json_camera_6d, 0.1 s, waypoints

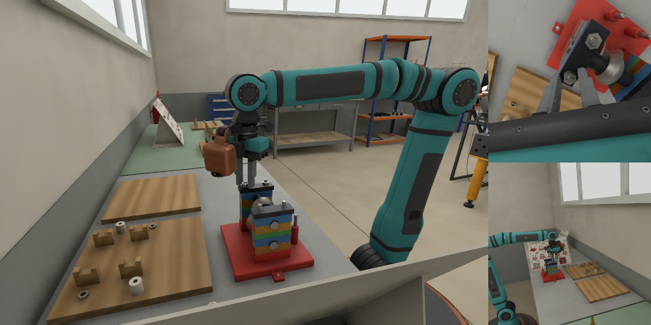R 3 49 652, 1 94 34, 84 18 -52, 25. Base. Camera 1282, -1 -94 -34
{"arm": {"position": [0.003, 0.049, 0.652], "rotation": [0.547, -0.291, 0.785, 0.837, 0.182, -0.516], "gripper": 0.025}, "base": [0.000, 0.000, 0.000]}

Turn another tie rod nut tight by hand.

{"arm": {"position": [0.003, 0.050, 0.652], "rotation": [-0.006, -0.338, 0.941, 1.000, -0.013, 0.002], "gripper": 0.025}, "base": [0.000, 0.000, 0.000]}
